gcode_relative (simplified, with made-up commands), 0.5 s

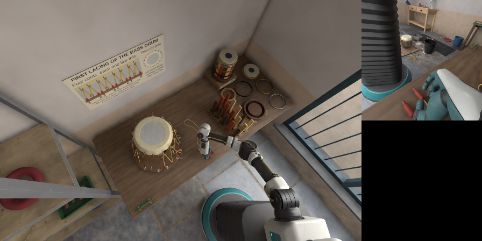R 250 -511 22, -42 22 -88, 47 88 0, 13, tips 17 27 106, 17 67 107, 6 43 74, -10 40 66, -21 39 59. Base. Camera 530 -230 1405, -6 -38 -92, -100 7 3

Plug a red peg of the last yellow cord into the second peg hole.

G91 G1 X1.9 Y4.4 Z-11.1 A0.1 B0.1 C-0.5 S12.9
